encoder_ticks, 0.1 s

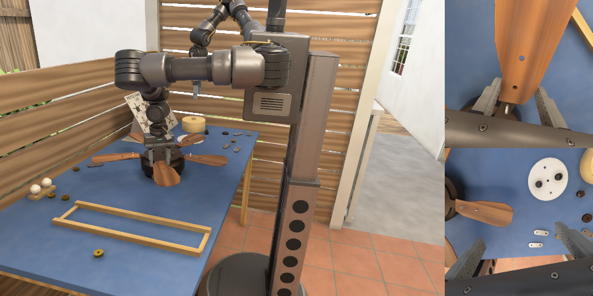R joints -33 133 4 127 -40 9 146, 383 -449 1074, 0 0 -100, 0 -100 0, 110. L joints 87 6 -115 100 -65 -7 -62, 443 57 910, 0 0 -100, 91 42 0, 53. Torso joints 841. Base. Camera 129 1105 1436, 6 -92 -39, -99 -9 6
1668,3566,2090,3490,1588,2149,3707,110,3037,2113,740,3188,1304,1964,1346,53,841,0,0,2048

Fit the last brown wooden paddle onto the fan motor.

1668,3567,2090,3490,1588,2149,3708,110,3045,2059,729,3112,1320,2004,1183,42,841,0,0,2048
